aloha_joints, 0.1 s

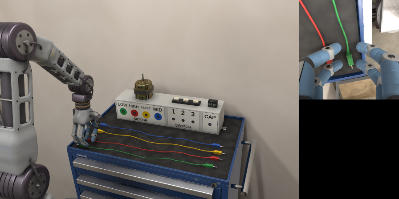R joints -3 9 129 1 49 -172, 646 25 36, -11 1 -99, -99 10 11, 25, tips 18 -21 146, 18 20 147, -18 20 147, -18 -21 147. Torso joints 402. Camera -199 -690 737, 81 39 -44, 40 -91 -6
[-0.055, 0.150, 2.244, 0.024, 0.855, -3.006, 0.20, 0.018, -0.021, 0.146, 0.018, 0.020, 0.147, -0.018, 0.020, 0.147, -0.018, -0.021, 0.147, 0.402]

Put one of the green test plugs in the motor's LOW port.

[-0.054, 0.184, 2.245, 0.026, 0.841, -3.009, 0.21, 0.018, -0.021, 0.147, 0.018, 0.021, 0.147, -0.018, 0.021, 0.147, -0.018, -0.021, 0.147, 0.402]
